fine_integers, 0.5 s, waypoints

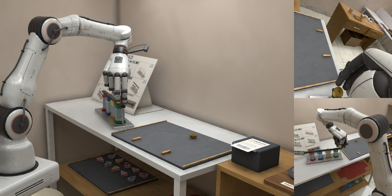R 521 -172 936, 0 0 -100, -90 -43 0, 24, tips 20 43 177, 34 88 178, 9 90 178, -14 61 80, -31 59 72. Base. Camera -880 -1124 1350, 84 49 -24, 51 -86 0
52112,-17240,93606,-26544,16724,19,2439,2009,4340,17657,3389,8797,17801,876,9022,17767,-1430,6147,7969,-3106,5938,7220,0,0,0

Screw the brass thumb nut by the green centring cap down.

51999,-17240,94266,-31332,2300,22,3373,2060,3940,17657,3394,9400,17798,876,9367,17765,-1419,5831,8886,-2991,5573,8131,6,-65,-3
